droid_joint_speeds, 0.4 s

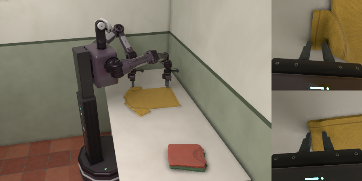R joints 97 -3 -128 48 -64 30 -14, 616 -52 29, 0 0 -100, -35 -94 0, 28. L joints 113 24 -130 125 -54 1 -26, 352 102 29, 0 0 -100, -49 -87 0, 29. Torso joints 681. Base. Camera -507 -1662 1087, 39 78 -49, 89 -46 -2

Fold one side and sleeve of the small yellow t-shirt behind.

[-0.10, -0.02, 0.01, -0.09, 0.01, -0.04, -0.07, 0.77, -0.17, 0.02, 0.02, -0.07, -0.03, -0.11, -0.05, 0.74, 0.004, 0.000, 0.000, 0.000]
